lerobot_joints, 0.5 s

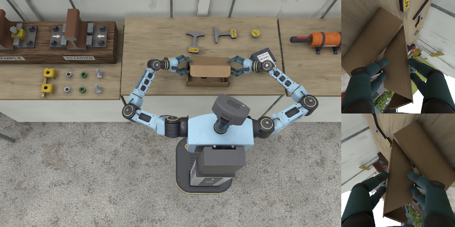R joints 81 68 -90 107 -36 38 -36, 500 -113 132, 23 88 -41, -62 -20 -76, 37, tips 18 -27 131, 19 27 131, -19 35 132, -19 -35 132. L joints 37 60 -35 102 -59 59 -26, 504 149 133, 20 -89 -41, 61 -21 76, 37, tips 19 27 131, 19 -27 131, -19 -34 132, -19 35 133. Torso joints 594. Base. Camera -330 225 1789, 30 1 -95, 1 -100 -1
{"right_j1.pos": 81.5, "right_j2.pos": 67.9, "right_j3.pos": -90.4, "right_j4.pos": 107.3, "right_j5.pos": -36.4, "right_j6.pos": 38.3, "right_j7.pos": -36.1, "right_grip.pos": 33, "right_thumb_x.pos": 18.2, "right_thumb_y.pos": -26.8, "right_thumb_z.pos": 130.9, "right_index_x.pos": 18.6, "right_index_y.pos": 26.7, "right_index_z.pos": 131.2, "right_middle_x.pos": -18.6, "right_middle_y.pos": 34.7, "right_middle_z.pos": 132.2, "right_ring_x.pos": -18.6, "right_ring_y.pos": -35.2, "right_ring_z.pos": 132.5, "left_j1.pos": 37.4, "left_j2.pos": 59.7, "left_j3.pos": -34.6, "left_j4.pos": 102.4, "left_j5.pos": -59.2, "left_j6.pos": 59.4, "left_j7.pos": -25.8, "left_grip.pos": 33, "left_thumb_x.pos": 18.6, "left_thumb_y.pos": 26.8, "left_thumb_z.pos": 131.2, "left_index_x.pos": 18.6, "left_index_y.pos": -26.7, "left_index_z.pos": 130.8, "left_middle_x.pos": -18.6, "left_middle_y.pos": -33.6, "left_middle_z.pos": 132.1, "left_ring_x.pos": -18.6, "left_ring_y.pos": 35.1, "left_ring_z.pos": 132.5, "t1.pos": 594.5, "forward.pos": 0.0, "left.pos": 0.0, "turn_left.pos": 0.0}

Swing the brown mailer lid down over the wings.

{"right_j1.pos": 76.1, "right_j2.pos": 71.2, "right_j3.pos": -88.5, "right_j4.pos": 111.7, "right_j5.pos": -35.7, "right_j6.pos": 32.2, "right_j7.pos": -47.5, "right_grip.pos": 34, "right_thumb_x.pos": 18.3, "right_thumb_y.pos": -27.2, "right_thumb_z.pos": 131.6, "right_index_x.pos": 18.6, "right_index_y.pos": 26.6, "right_index_z.pos": 131.5, "right_middle_x.pos": -18.6, "right_middle_y.pos": 24.8, "right_middle_z.pos": 130.2, "right_ring_x.pos": -18.6, "right_ring_y.pos": -22.5, "right_ring_z.pos": 130.0, "left_j1.pos": 29.0, "left_j2.pos": 62.6, "left_j3.pos": -31.0, "left_j4.pos": 106.8, "left_j5.pos": -57.9, "left_j6.pos": 52.4, "left_j7.pos": -37.0, "left_grip.pos": 34, "left_thumb_x.pos": 18.5, "left_thumb_y.pos": 27.5, "left_thumb_z.pos": 131.2, "left_index_x.pos": 18.6, "left_index_y.pos": -27.2, "left_index_z.pos": 130.9, "left_middle_x.pos": -18.6, "left_middle_y.pos": -24.3, "left_middle_z.pos": 130.9, "left_ring_x.pos": -18.6, "left_ring_y.pos": 22.6, "left_ring_z.pos": 129.7, "t1.pos": 594.4, "forward.pos": 0.1, "left.pos": -0.1, "turn_left.pos": 0.0}
